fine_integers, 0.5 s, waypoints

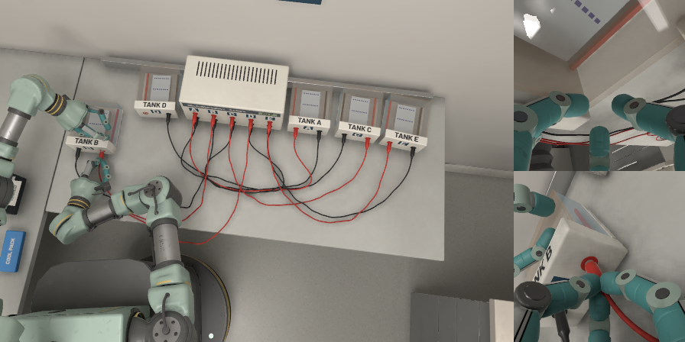R 529 72 47, 90 -16 -41, -41 7 -91, 1, tips 0 -7 145, 7 4 146, -9 5 145. L 612 46 90, -22 -51 -83, 91 -42 1, 24, tips 0 20 146, 17 -9 146, -18 -10 147. Base. Camera 168 -408 1242, 25 -1 -97, -5 -100 0
52918,7246,4705,-14011,16694,-10724,82,0,-661,14485,730,414,14563,-877,527,14539,61231,4648,9015,23007,14746,-6912,2406,0,2043,14644,1724,-851,14619,-1778,-1009,14685,0,0,0

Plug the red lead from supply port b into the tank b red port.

54469,6724,4845,-13958,16632,-10777,0,0,-475,14403,141,73,14268,-279,209,14239,60890,4825,7722,23018,14820,-7032,4742,0,2078,14663,4690,-2713,15215,-1743,-991,14644,0,-22,-1
